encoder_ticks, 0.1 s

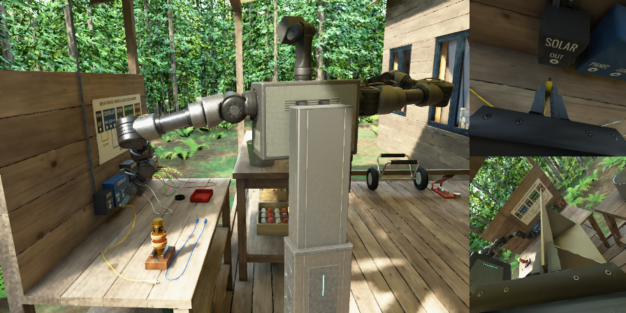R joints 96 83 -80 112 -32 44 -65, 483 -328 1365, 30 91 -29, 76 -42 -50, 3. L joints 7 80 -36 93 -52 -46 -16, 352 728 935, 15 57 -81, 97 -26 -1, 11. Torso joints 886. Base. Camera -1148 442 1471, 96 -15 -23, -16 -99 -3
3146,2995,1140,3321,1680,2545,1307,3,2130,2962,1636,3108,1451,1520,1868,11,886,0,0,2048

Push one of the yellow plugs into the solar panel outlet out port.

3140,2999,1139,3323,1696,2547,1311,0,2136,2949,1638,3092,1445,1503,1879,0,886,0,0,2048
